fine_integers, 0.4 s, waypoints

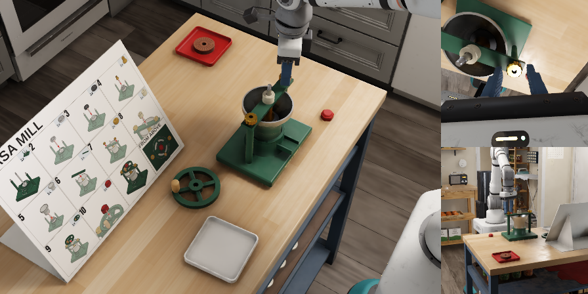R 533 -88 183, 1 0 -100, 42 -91 0, 39. Base. Camera 142 834 1116, 33 -55 -77, -86 -52 0
53255,-8831,18268,-30686,-6698,-160,3945,0,0,0

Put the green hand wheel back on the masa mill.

54537,-4314,24760,-29591,-10582,-47,3945,7,1,0
